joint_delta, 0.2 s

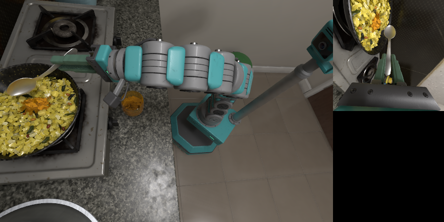R joints 61 4 -17 8 5 21 117, 591 -371 1096, 49 -82 -29, 21 -21 95, 14. Torso joints 203. Camera 660 -54 1432, -40 -16 -90, -64 76 15

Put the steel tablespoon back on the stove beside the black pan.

R500500504503504500530486
